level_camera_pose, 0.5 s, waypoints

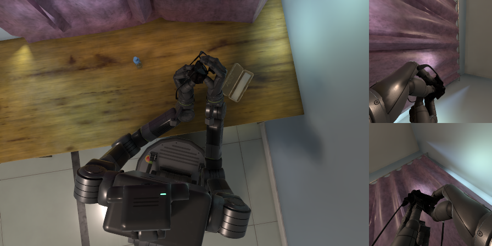R 48 911 295, -67 -43 60, 69 -67 29, 0, tips 16 42 122, 22 57 125, 6 56 124, -10 43 56, -22 42 51. L 29 901 258, 59 -78 21, 67 33 -67, 0, tips 12 -36 126, 25 -48 125, 7 -51 128, -10 -43 56, -22 -42 51. Base. Camera 1313, -1 100 10, 100 1 0
R512728324433457560569433529000t500500500i500500500m500500500r500500500l500500500 L507725315559422521567533433000t500500500i500500500m500500500r500500500l500500500 B500500500

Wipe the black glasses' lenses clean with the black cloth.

Rt501514494i499492497m500493497r500499501 L506725318562427528571536439000t503482495i497507498m498510495
